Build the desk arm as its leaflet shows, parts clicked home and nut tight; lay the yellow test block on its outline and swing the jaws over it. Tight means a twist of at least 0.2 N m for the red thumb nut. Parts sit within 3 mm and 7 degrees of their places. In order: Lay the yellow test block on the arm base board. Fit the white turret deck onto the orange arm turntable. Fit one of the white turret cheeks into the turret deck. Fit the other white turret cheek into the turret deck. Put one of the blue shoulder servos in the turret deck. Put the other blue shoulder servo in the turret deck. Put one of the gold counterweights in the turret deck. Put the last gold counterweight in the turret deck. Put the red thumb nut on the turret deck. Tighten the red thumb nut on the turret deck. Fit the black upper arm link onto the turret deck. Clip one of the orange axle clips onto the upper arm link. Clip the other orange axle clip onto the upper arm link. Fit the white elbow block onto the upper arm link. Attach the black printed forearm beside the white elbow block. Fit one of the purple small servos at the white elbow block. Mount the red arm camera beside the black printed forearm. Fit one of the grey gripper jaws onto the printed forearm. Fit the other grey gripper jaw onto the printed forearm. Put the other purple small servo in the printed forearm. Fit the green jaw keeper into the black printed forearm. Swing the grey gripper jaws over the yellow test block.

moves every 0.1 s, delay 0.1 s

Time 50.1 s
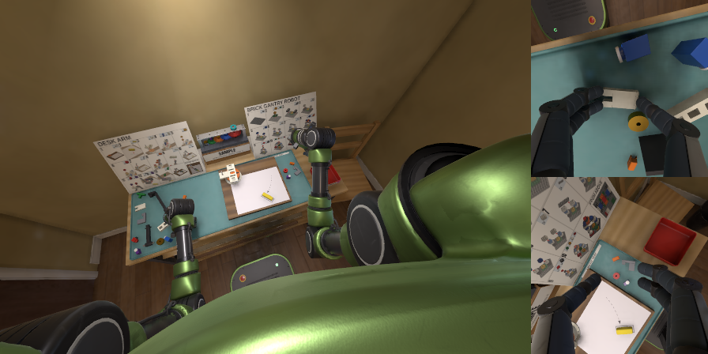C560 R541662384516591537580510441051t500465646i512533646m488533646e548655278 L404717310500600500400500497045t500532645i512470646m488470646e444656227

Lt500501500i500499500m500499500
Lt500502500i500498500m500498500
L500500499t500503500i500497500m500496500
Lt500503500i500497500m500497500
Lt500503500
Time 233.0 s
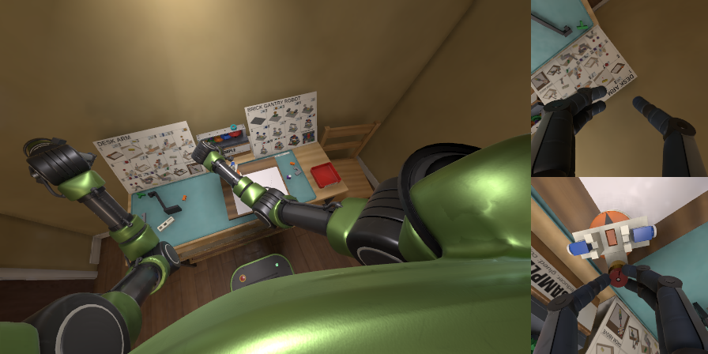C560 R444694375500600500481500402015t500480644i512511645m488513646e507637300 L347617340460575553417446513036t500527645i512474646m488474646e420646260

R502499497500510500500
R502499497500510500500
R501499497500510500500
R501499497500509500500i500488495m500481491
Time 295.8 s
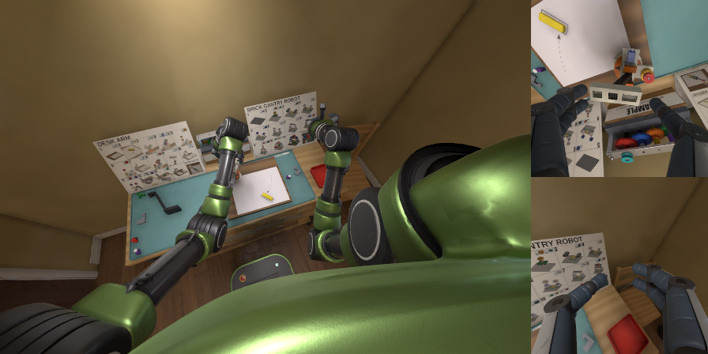C560 R555629392531532590589458484036t500473645i512526646m488526647e549656270 L457666371508598519401506511086t500552645i512448646m488448647e454640279

R433515482512458451500 L440499468532468475500t500495500i500504500m500503500
R435514483513457452500t500499500m500501500 L436502466535462470500t500497500
R438514484514456454500 L439504466535458468500t500497500i500505500m500505500
R440514485514454455500i500501500 L443504468533455466500t500495500i500505500m500505500
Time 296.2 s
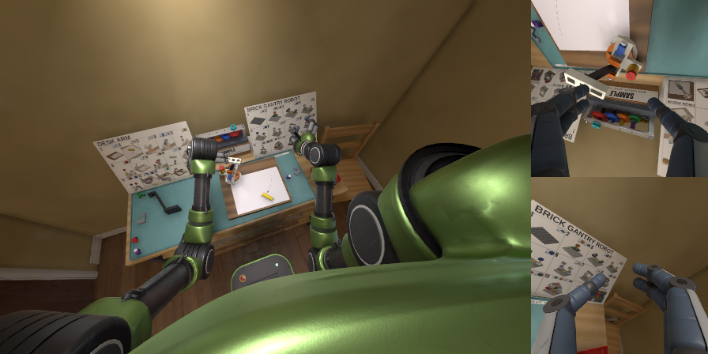C560 R537633389504512599563423507037t500472645i512526646m488526647e549656261 L442666365519584551406530486080t500549645i512451646m488450647e446649263

R442514486515453456500 L448504470530453465500i500505500m500505500
R443514486516452457500t500499500m500501500 L452504473527451463500t500495500i500505500m500505500
R443513487516452458500 L454505475524450463500t500495500i500505500m500505500
R443512487517451460500i500501500 L456505476521449462500t500495500i500505500m500505500
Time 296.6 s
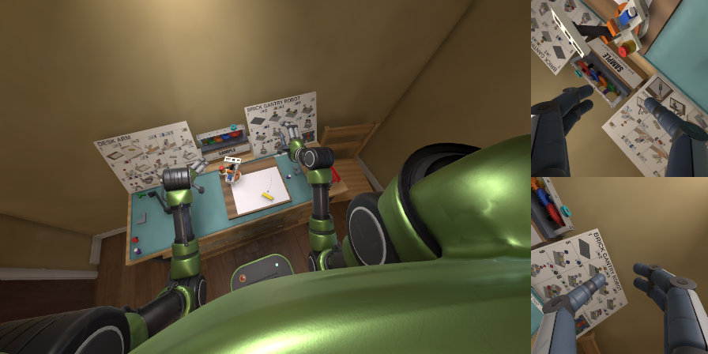C560 R515637384454506589509401511039t500471645i512527646m488527647e549656260 L424667356509552585445573460068t500542645i512458646m488457647e443655237

R442511488517450461500 L457505476517448462500t500495500i500505500m500505500
R442511488517449462500t500499500m500501500 L458504477514448461500t500495500i500505500m500508500
R440510489517449463500 L458503478511447460500t500495500i500505500m500505500
R439511489517448464500 L459503479507447460500t500495500i500508500m500508500
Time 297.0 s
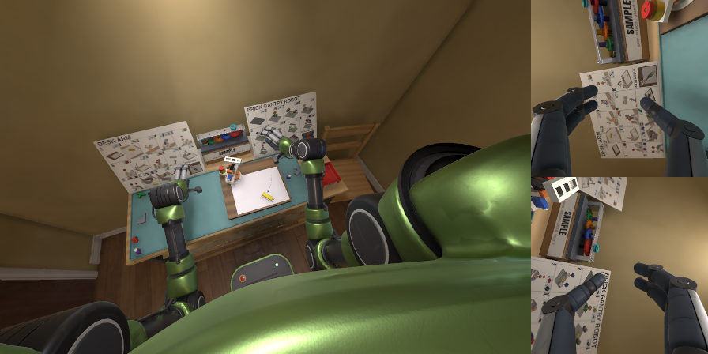C560 R496641380419519556468406486040t500471645i512528646m488528647e547655272 L410668350478540589504592460055t500536645i512463646m488464647e444656228

R437511488517447465500 L459504480504447460500t500495500i500505500m500505500
R434511488518447466500 L459505481500448460500t500495500i500508500m500508500
R431511487518446467500 L459508481497448459500t500495500i500505500m500505500
R427511486518446468500 L458511481494448459500t500495500i500508500m500505500
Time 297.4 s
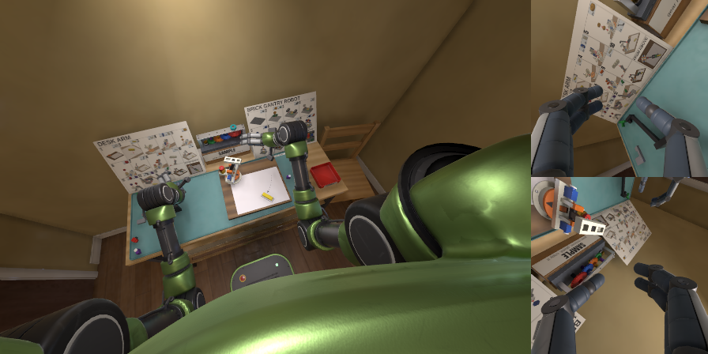C560 R476646376412545512456427447041t500470645i512528646m488528647e540652289 L396670343452554570559578480042t500531646i512471647m488471647e442656232

R422512485517445469500 L459516482491449459500t500495500i500505500m500505500
R419513483516447471500 L459522483488449459500t500495500i500505500m500505500
R425515483514453475500 L462529484485451458500t500495500i500504500m500505500
R437517484511463481500 L464536486482452458500t500497499m500502499
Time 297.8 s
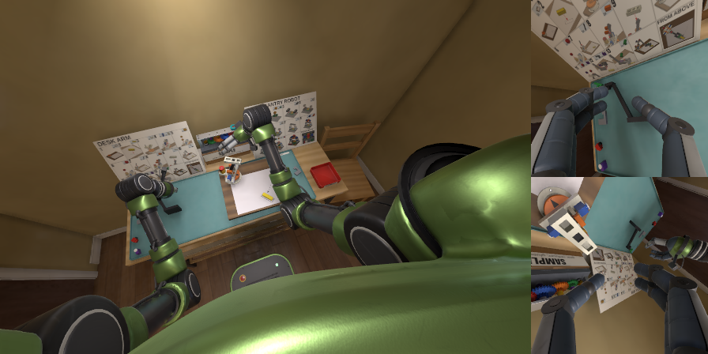C560 R455650371430569480473448419041t500470645i512528646m488528647e529646301 L385676338451578540587549511032t500525646i512477646m488476647e437655241

R454519485508476488500 L466544486480453458500t500492497i500506498m500506498
R470520487 L468549487478455458500t500497500i500502500m500502500
R484515491 L473551488479461463500t500494499i500505499m500505499
L479549490482468468500t500503502i500498501m500498501
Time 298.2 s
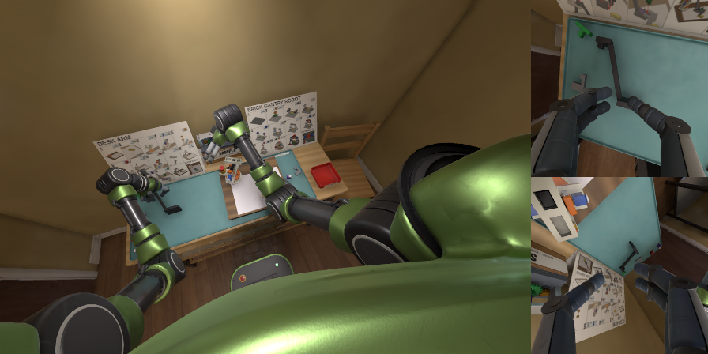C560 R441656367447579469489458410041t500470645i512528646m488528647e518640305 L375690333482598503586515549022t500520644i512481646m488480646e425650254

R499503498500500500500 L488544491487479479500t500503501m500498501
L495536493
L500524495
hold
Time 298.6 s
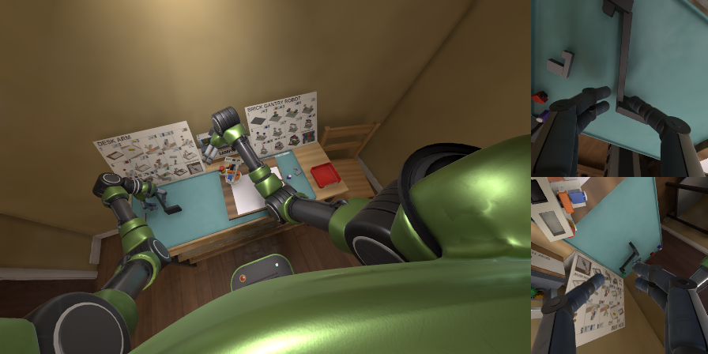C560 R440658366448580469489458410041t500470645i512528646m488528647e517640305 L372705330506599487575504566025t500522645i512480646m488479647e413643262

hold
hold
hold
hold
hold
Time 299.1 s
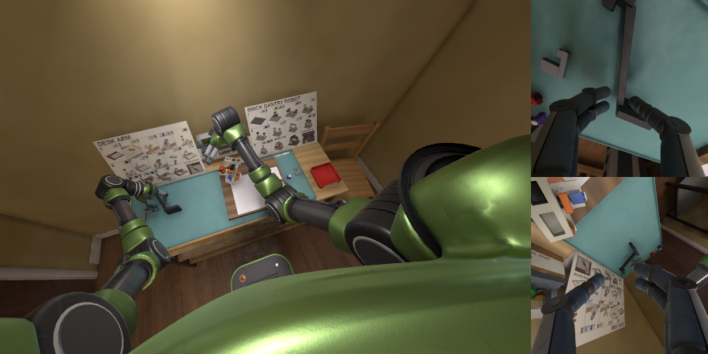C560 R440658366448579469489458410041t500470645i512528646m488528647e517640305 L371706330506599487575504566025t500522645i512480646m488479647e413643262

hold
R503499499 L503499500
hold
R503500500
hold
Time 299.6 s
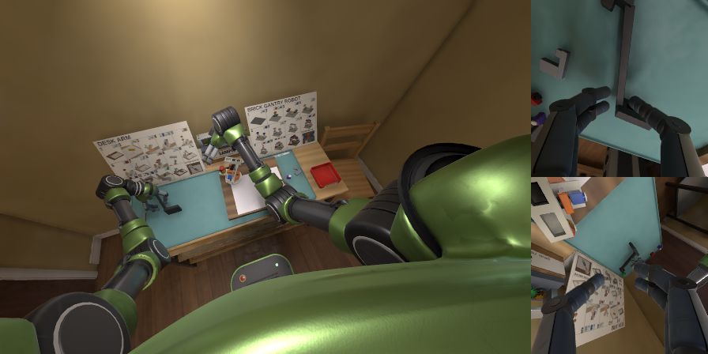C560 R440658366448579469489458410041t500470645i512528646m488528647e517640305 L372706331506599487575504566025t500522645i512480646m488479647e413643262

hold
R502499499
hold
Lt500498500i500501500m500502500
L502504498501500500500t500497499i500502499m500503499
L503512498501501500500t500499500i500501500m500502500
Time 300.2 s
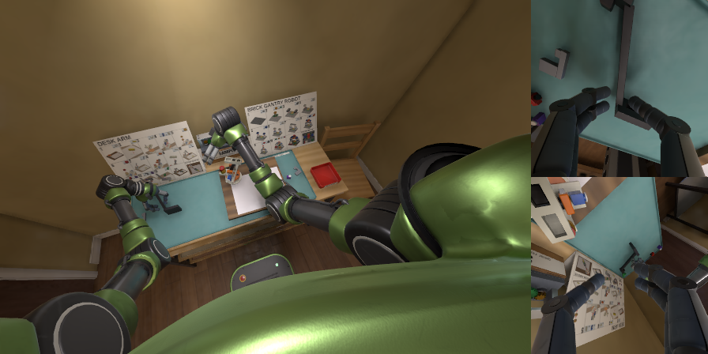C560 R440658366448579469489458410041t500470645i512528646m488528647e517640305 L372706331506599487575504566023t500520645i512480646m488480647e413643262

L503519497t500496499i500503499m500503499
L503521497t500500501i500500501m500500501
L502517497
hold
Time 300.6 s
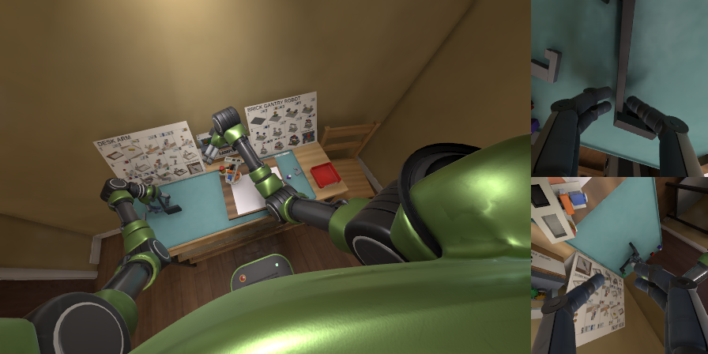C560 R440658366448579469489458410041t500470645i512528646m488528647e517640305 L372712330506599488575503566020t500519645i512481646m488481647e414644262

Lt500501500
hold
hold
Lt500495500i500506500m500506500
hold
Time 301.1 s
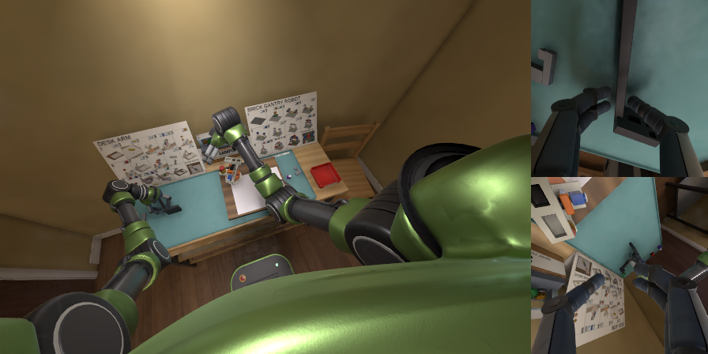C560 R440658366448579469489458410041t500470645i512528646m488528647e517640305 L372714330506599488575503566022t500520646i512481647m488481647e414644262

Lt500495500i500506500m500507500
Lt500495500i500506500m500506500
Lt500498499i500502499m500503499
Lt500493497i500506497m500506497
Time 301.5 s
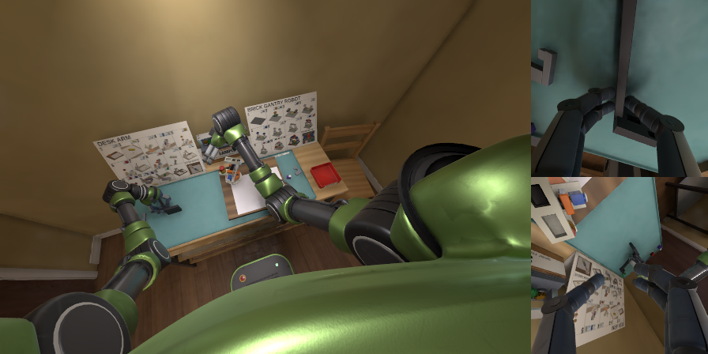C560 R440658366448579469489458410041t500470645i512528646m488528647e517640305 L372714330506599488575503566009t500514646i512487647m488488648e414644262

Lt500488494i500510495m500510495
Lt500484493i500512495m500512495
hold
Lt500486494
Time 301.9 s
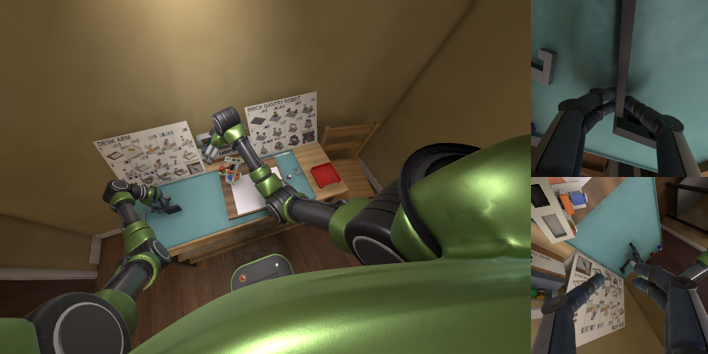C560 R440658366448579469489458410041t500470645i512528646m488528647e517640305 L372714330506599488575503566007t500513644i512489646m488489646e414644262

Lm500512495
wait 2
R495509494 L501490500
R488518490500499500500 L502481500501500500500
R483526486 L504472500503502501500
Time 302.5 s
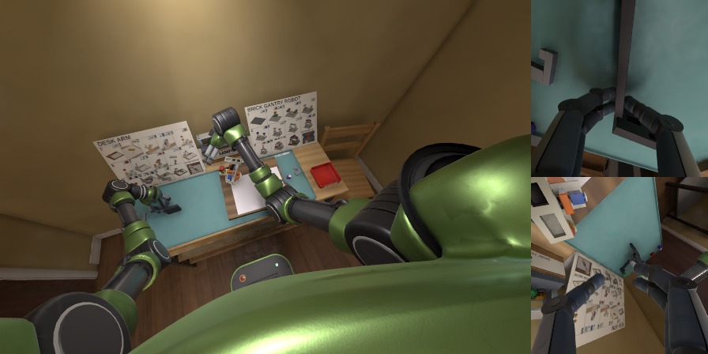C560 R439660365448580469490458410041t500470645i512528646m488528647e517641304 L372712330506599488575503566006t500513644i512488646m488489646e414644261

R483526487 L508467500506506502500
R488519490 L521462502514513503500
R494511494 L535461506522520505500
L550468509531526507500
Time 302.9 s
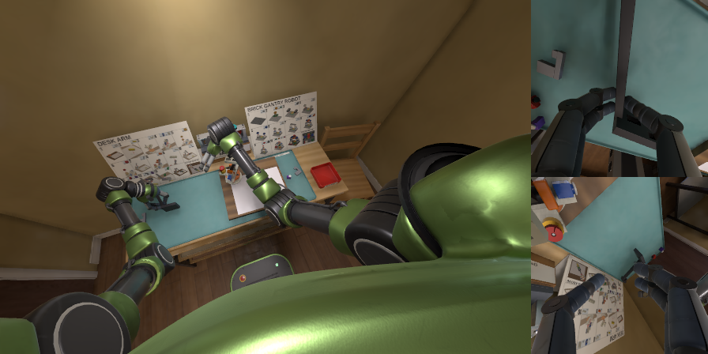C560 R434667362448580469490458410041t500470645i512528646m488528647e516641301 L377701331503600499582498557006t500512644i512488646m488489646e419647256

L559477511537530509500
L565486512540532511500
L567493512543532512500
L568498513544530513500
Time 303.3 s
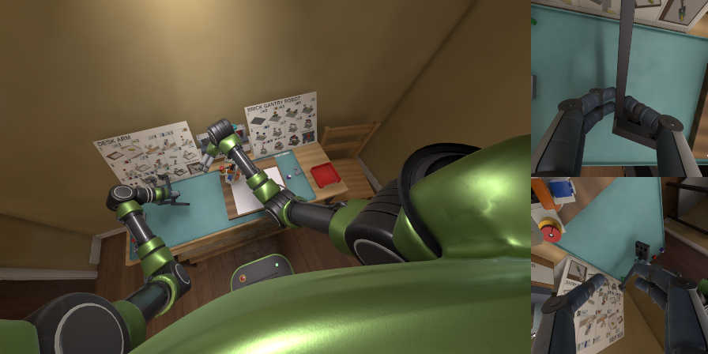C560 R434667362448580469490458410041t500470645i512528646m488528647e516641302 L395696336498592539596491526006t500512644i512488646m488489646e433654243

L569503514545528514500
L571510515544525515500
R501499499 L570516515542521515500
L558521511534516513500
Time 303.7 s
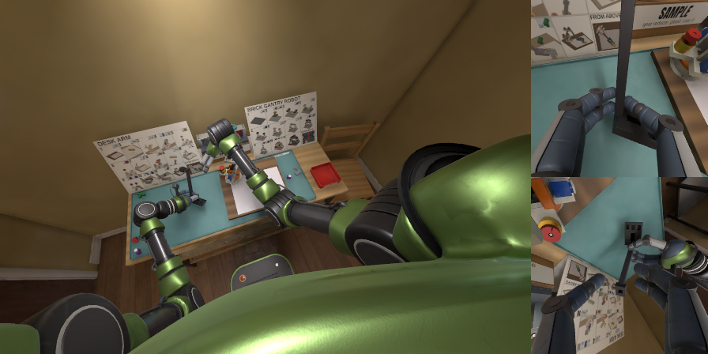C560 R434667362448580469490458410041t500470645i512528646m488528647e516641302 L416697342502565576600502495006t500512644i512488646m488489646e445656228

L543521507524510509500
L525516503514506505500
hold
L505504500503501501500
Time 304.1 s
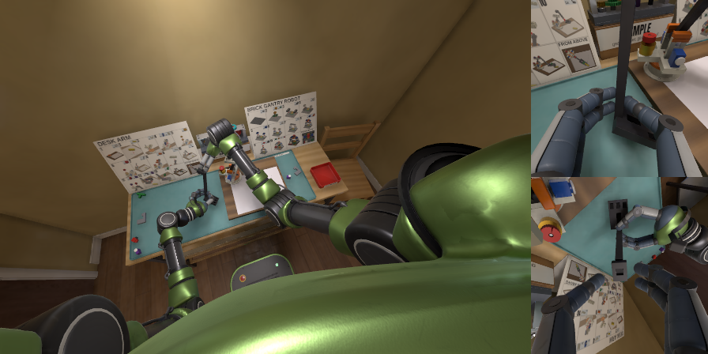C560 R434667362448580469490458410041t500470645i512528646m488528647e516641302 L426702344505548587599511488006t500512644i512489646m488489646e447656224

hold
hold
hold
R498502498m500499500
R494506497499501500500t500504499i500497499m500496499
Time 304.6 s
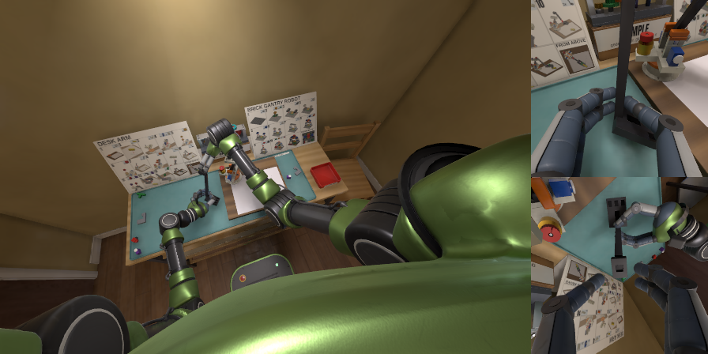C560 R434667362448580469490458410041t500470645i512528646m488528647e516641302 L427703344505547588599512488006t500512644i512489646m488489646e447656223

R490510496t500502500i500499500m500498500
R488513494t500505499i500496499m500496499
R490513494499500500500t500499500i500501500m500500501
R492512493t500499500i500500501m500501500
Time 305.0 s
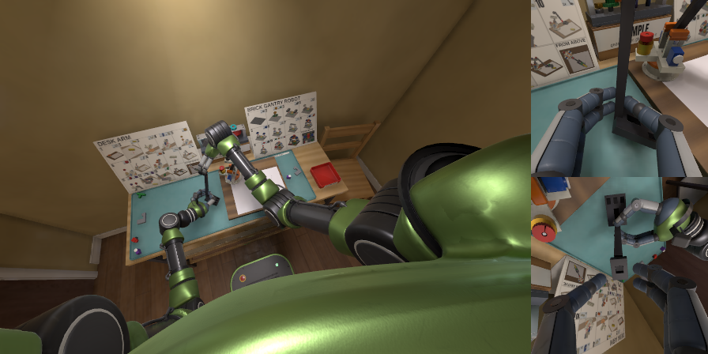C560 R431671361448579468489457410034t500474645i512526646m488525646e515641301 L427703344505547588599512488006t500512644i512489646m488489646e447656223

R496508495t500498501i500501501
hold
hold
hold
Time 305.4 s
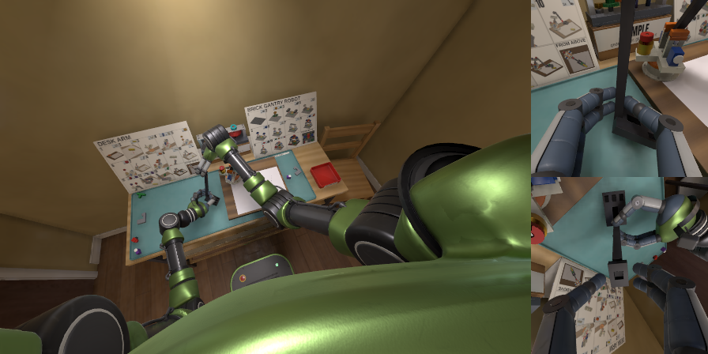C560 R429673360448579468490457410038t500472645i512527647m488526646e514641301 L427703344505547588599512488006t500512644i512489646m488489646e447656223

Rt500504500i500496500m500496500
Rt500505500i500495500m500495500
Rt500505500i500495500
Rt500505500i500495500m500495500
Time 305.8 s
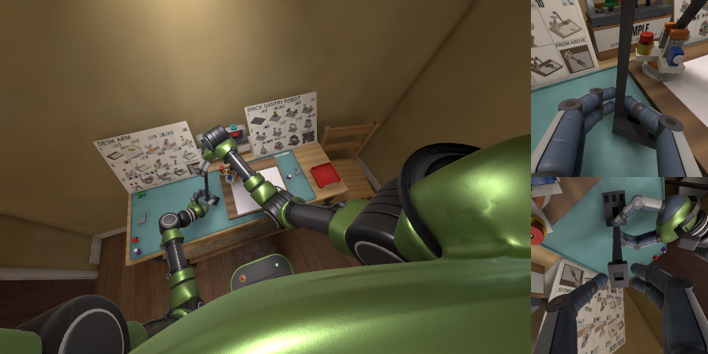C560 R429673360448579468490457410029t500476646i512522647m488522646e514641301 L427703344505547588599512488006t500512644i512489646m488489646e447656223

Rt500505500i500495500m500495500
Rt500504500i500496500
Rt500507498i500495499m500496499
Rt500515494i500489496m500490496
Rt500520491i500484494m500485494
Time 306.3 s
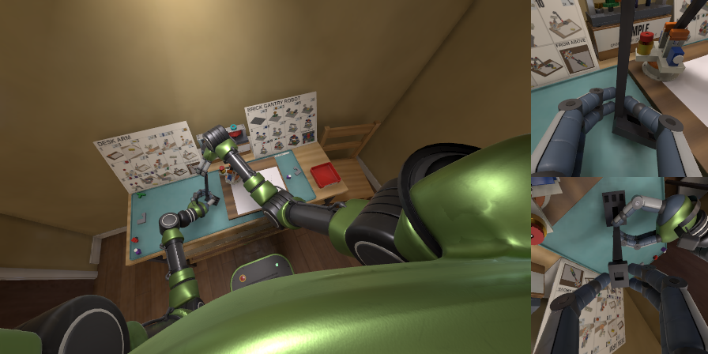C560 R429673360448579468490457410022t500480646i512519647m488519647e514641301 L427703344505547588599512488006t500512644i512489646m488489646e447656223

Rt500517492i500486494m500487495
Rt500517493i500485494m500486495
R501499500t500518493i500484494m500485495
Rt500520491i500482493m500483494
Rt500521491
hold
Lt500490496i500509497m500510496
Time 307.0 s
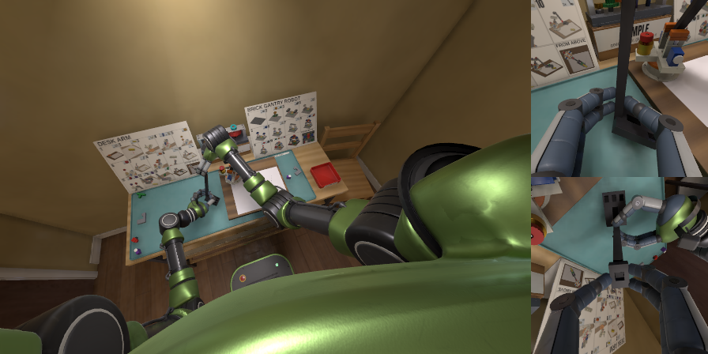C560 R429674360448579468490457411020t500482645i512519646m488519646e514641301 L427703344505547588599512488008t500514645i512488646m488488647e447656223

Lt500497499i500503499m500503499
Lt500501500i500499500m500499500
Lt500502500i500498500m500498500
Lt500503500i500497500m500497500
Lt500503500i500497500m500497500
Li500497500m500496500
Lt500502500i500497500
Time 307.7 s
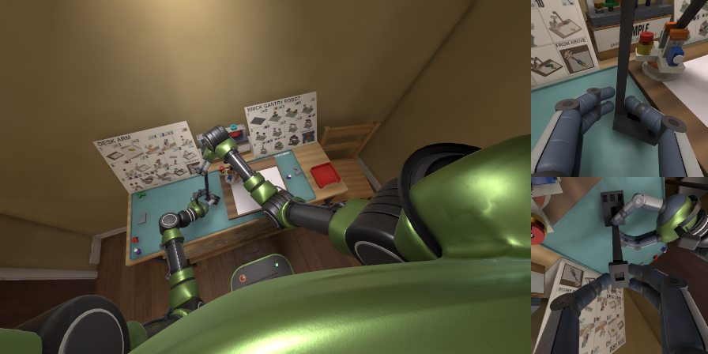C560 R429673360448579468490457410020t500482645i512519646m488519646e514641301 L427703344505547588599512488015t500517645i512484646m488485647e447656223

Lm500497500
Lt500501501
L501499498t500501501
Rt500520492 L501495492
L500491485
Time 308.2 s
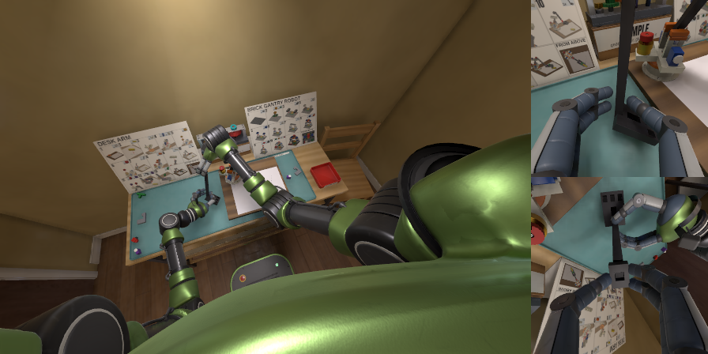C560 R429674360448579468490457410020t500482645i512519646m488519646e514641301 L427703344505547588599512488019t500519646i512482646m488482647e447656223

L498488477498499500500
R502498499 L494486472494496500500
R506492499501500500500 L482488466485489501500
R512485499502500499500 L470491462475481502500t500502500i500498500m500499500
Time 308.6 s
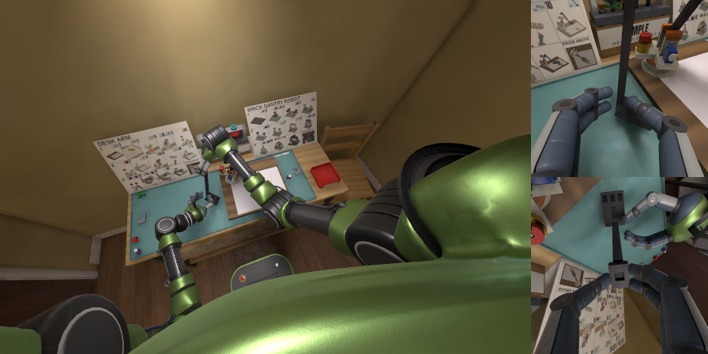C560 R429673360448579468490457410020t500482645i512519646m488519646e514641301 L425699336502552585599511490020t500519646i512482646m488482647e451655217

R520476494504499497500 L458495460466471503500
R528469486506498494500 L453497459462462503500t500503500i500497500m500497500
R538459478509497490500 L450498460462453505500m500498500
R548453472512497485500 L450498461465448506500t500503500i500497500m500497500
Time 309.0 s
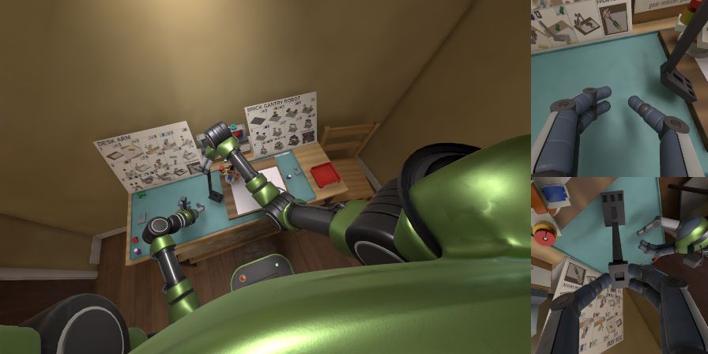C560 R435666358451582471489461408020t500482645i512519646m488519646e516642299 L413699325480576562598514514024t500521646i512480646m488480647e453655215

R559453475515497482500 L451498462471444508500
R568459482516497479500 L452498463477441510500t500503500i500497500m500497500
R576471496516498478500 L452500463483439512500
R577484511515499477500 L452500464490438514500t500503500i500497500m500497500
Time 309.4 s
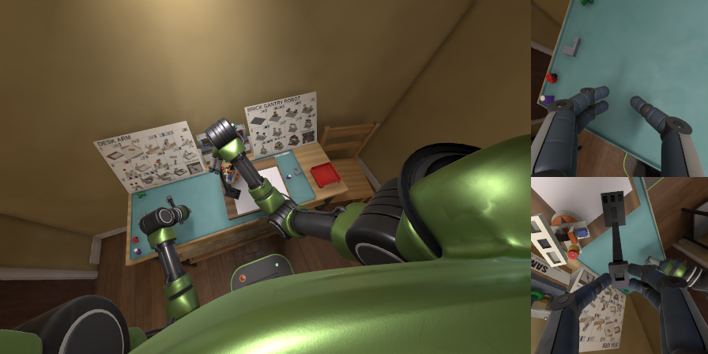C560 R456652352470595486486481403020t500482645i512519646m488519646e520646293 L395700311449585508569535563031t500525646i512477647m488477647e450655218

R562500531514501478500 L450501463497438516500i500497500m500497500
R542513547512502479500 L448501461504439518500
R517522552510502482500 L443502457511441520500
R499526548507502486500 L440503454516446522500
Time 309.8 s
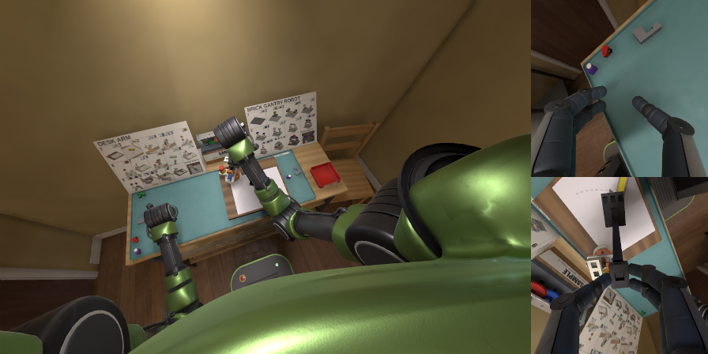C560 R471653362489599498483496402020t500482645i512519646m488519646e522647293 L380700300442577474518543588035t500527646i512474647m488474647e448655221

R493528533505501491500 L444507457517456520500
R494527518 L453511462515467517500
R497521507 L466516471510480512500
R500512502 L477518478
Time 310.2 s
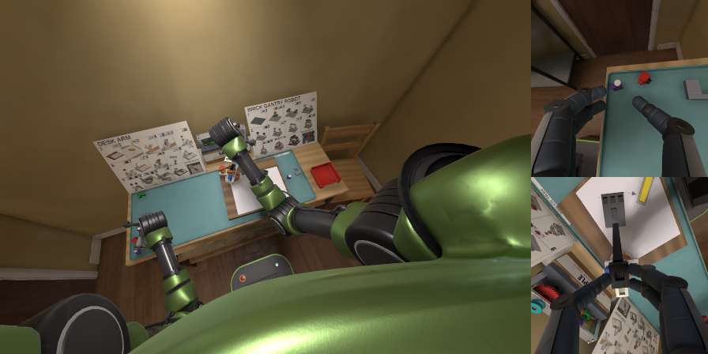C560 R470662372499600503481503402020t500482645i512519646m488519646e520645296 L363703285444572459465525590036t500527646i512474647m488474647e450655221

L487515487
L494509493501499502500
hold
hold
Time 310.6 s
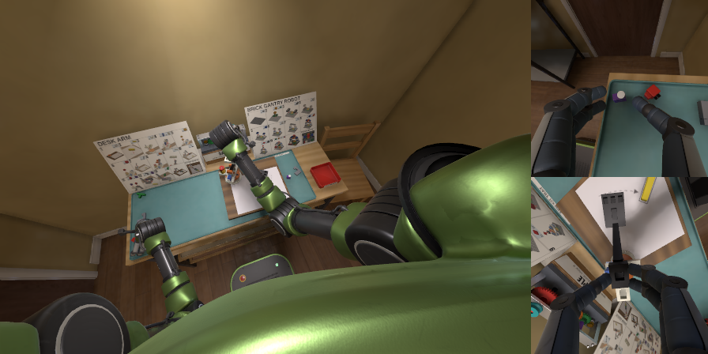C560 R470664373499600504481503402020t500482645i512519646m488519646e520646296 L359707282443571458462522590036t500527646i512474647m488474647e450655221

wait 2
Rt500519492
R501500499499500499500
R501502500497499499500
R500503500495499499500
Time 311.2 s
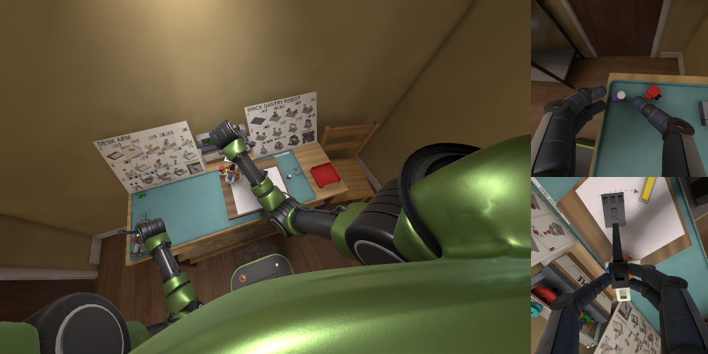C560 R470664373500600503482503402020t500481645i512519646m488519646e520645296 L359707282443571458462522590036t500527646i512474647m488474647e450655221

R500504500495499499500
hold
R501502500
R501503499
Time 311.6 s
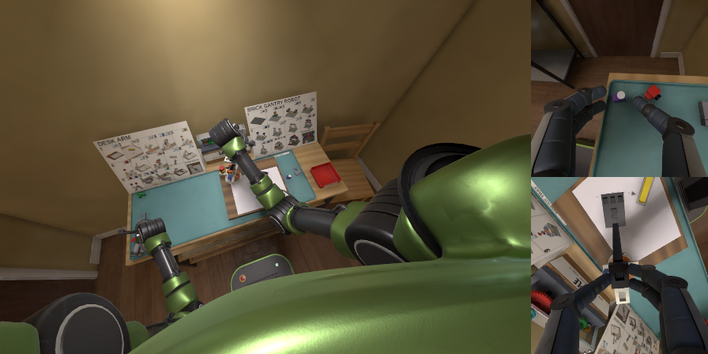C560 R470665373501600499483499402020t500481645i512519646m488519646e519645297 L359707282443571458462522590036t500527646i512474647m488474647e450655221

R501505499
R501506499
R501506499
R501507499
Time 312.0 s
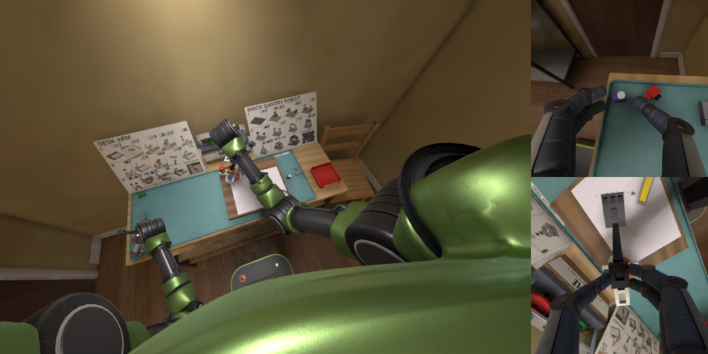C560 R470667373501600498483499402020t500481645i512519646m488519646e519645297 L359707282443571458462522590036t500527646i512474647m488474647e450655221

R501507499
R501507499
R501506499
R501506499
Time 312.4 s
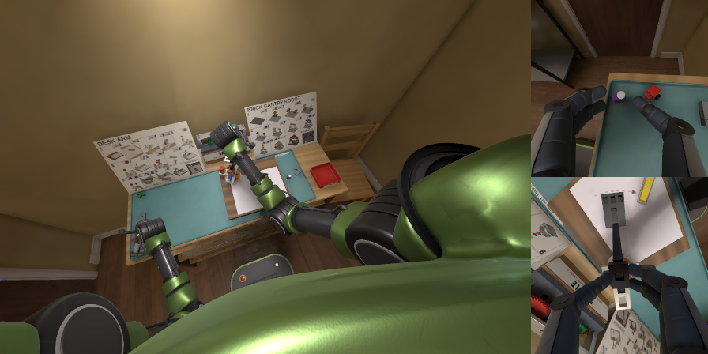C560 R470668373501600498483499402020t500482645i512519646m488519646e520645297 L359707282443571458462522590036t500527646i512474647m488474647e450655221

Ri500482493m500482493
hold
R500500500
hold
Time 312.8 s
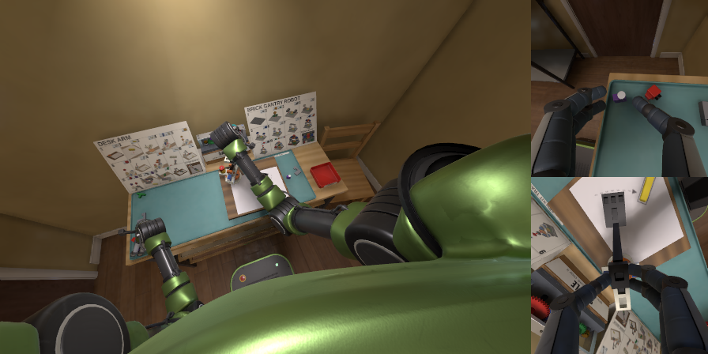C560 R470669373500600499483499402020t500481645i512518646m488518646e520645297 L359707283443571458462522590036t500527646i512474647m488474647e450655222

hold
hold
R501500499
hold
R501499499t500521492i500481493m500482493
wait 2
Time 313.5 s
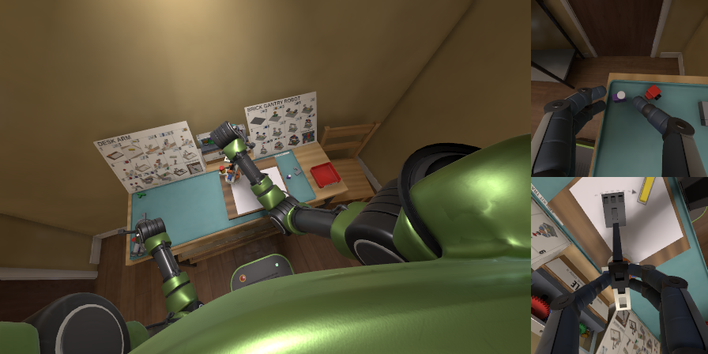C560 R470669373501600498483498402020t500481645i512518646m488518646e520645297 L359707282443571458462522590036t500527646i512474647m488474647e450655221

hold
Rt500519493i500483494m500483494 L505492502
Rt500509497i500492497m500492497 L508487505
Rt500499500i500501500m500501500 L504493502
R501499500t500498500i500502500m500502500 L498504497
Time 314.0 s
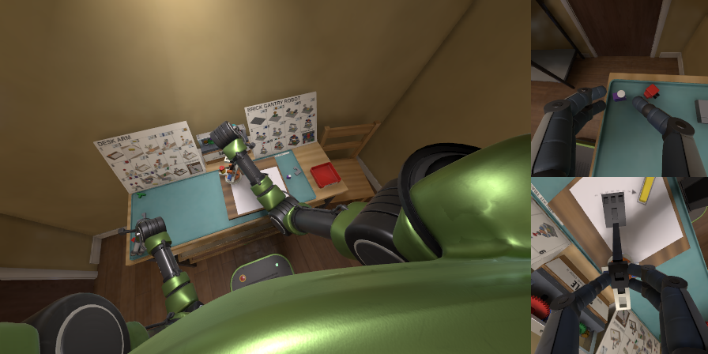C560 R470669373501600498483499402021t500481645i512519646m488519646e520645297 L360705283443571458462522590036t500527646i512474647m488474647e450655221

R500492500t500497500i500503500m500503500 L496509495
R501484500t500497500i500503500m500503500
R504475500500501500500t500497500i500503500m500503500
R512471501501502500500t500497500i500503500 L500500498
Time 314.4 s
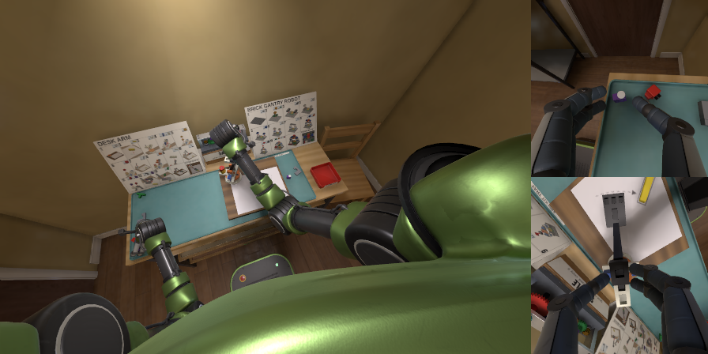C560 R470665373501600498482499402029t500477645i512523647m488523646e519644298 L359707282443571458462522590036t500527646i512474647m488474647e450655221

R529472506502505501500
R547474510504509502500m500501500
R565476514506513503500t500499500
R576475516508516504500m500501500
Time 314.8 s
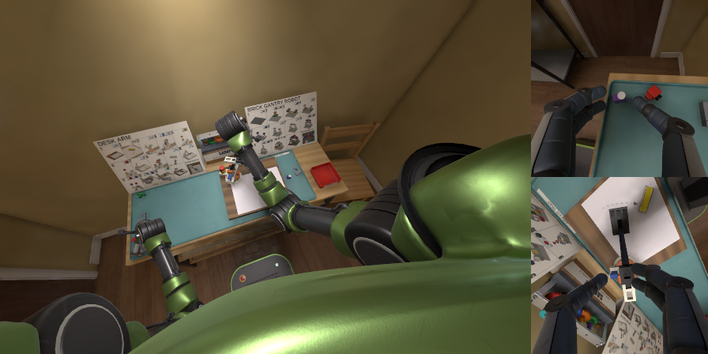C560 R481657376499600502475502403033t500475645i512525647m488524646e523645299 L359707282443571458462522590036t500527646i512474647m488474647e450655221

R582475518509518504500
R584474518511520504500
R585474518511522503500
R585474518512522502500
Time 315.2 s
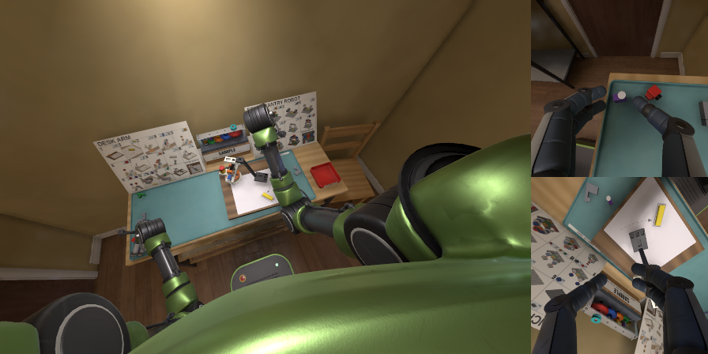C560 R506649382495599513456510411034t500474645i512525647m488525646e532648298 L359707282443571458462522590036t500527646i512474647m488474647e450655221

R584474518512523502500
R584474518512523501500
R584474518512522500500
R584474517512521500500
